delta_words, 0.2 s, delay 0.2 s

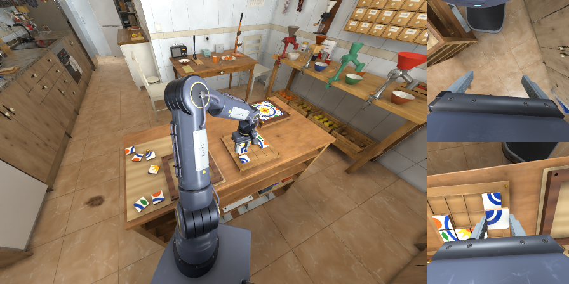R 147 574 485, 0 100 -1, -93 0 -38, 48. L -462 343 -176, 0 100 0, -20 0 -98, 110. Base. Head -79 47. Camera 666, 0 73 68, 100 0 0

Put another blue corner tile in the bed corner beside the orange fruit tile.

R right 114 down 1 away 26 cw 1 close 9 L right 0 tipaway 0 B500500500
